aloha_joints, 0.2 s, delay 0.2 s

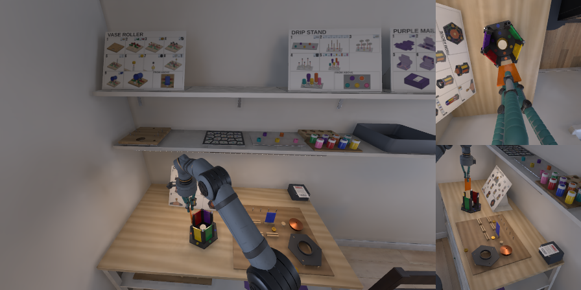R joints -15 -27 51 61 -23 81 68, 567 355 238, 0 0 -100, -76 -65 0, 9. Torso joints 855. Base. Camera 31 173 918, 88 5 -47, 5 -100 0
[-0.258, -0.472, 0.889, 1.060, -0.408, 1.411, 1.192, 0.07, 0.855, 0.000, 0.000, 0.000]

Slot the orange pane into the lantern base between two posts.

[-0.247, -0.486, 0.890, 1.083, -0.398, 1.382, 1.207, 0.00, 0.855, 0.000, 0.000, 0.000]
